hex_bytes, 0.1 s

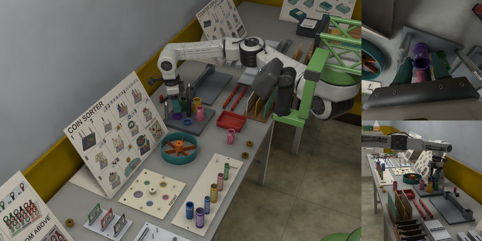R -27 1018 1388, 14 99 1, -4 -1 100, 46. Base. Camera 1098, -1 62 78, 100 1 0

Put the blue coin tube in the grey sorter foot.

7DD7AD74980680E82A821800800800
